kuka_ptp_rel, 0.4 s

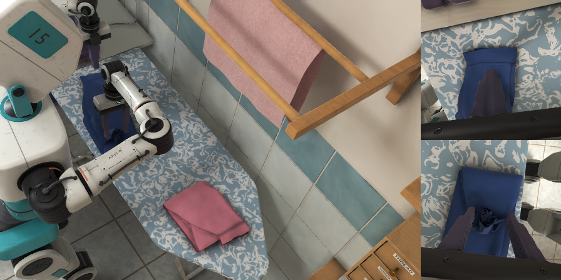R joints 98 -4 -98 89 102 -89 1, 350 63 78, -6 -14 -99, -100 -1 7, 58. L joints 54 73 -45 107 -92 99 123, 409 377 89, 0 -10 -99, 100 4 0, 0. Torso joints 374. Base. Camera -20 -817 1361, 40 44 -80, 84 -52 14

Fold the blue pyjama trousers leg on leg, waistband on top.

R: PTP_REL {A1 1.41, A2 4.97, A3 0.39, A4 5.90, A5 -0.17, A6 2.74, A7 0.92}
L: PTP_REL {A1 0.09, A2 0.01, A3 0.04, A4 0.06, A5 0.06, A6 0.11, A7 0.06}
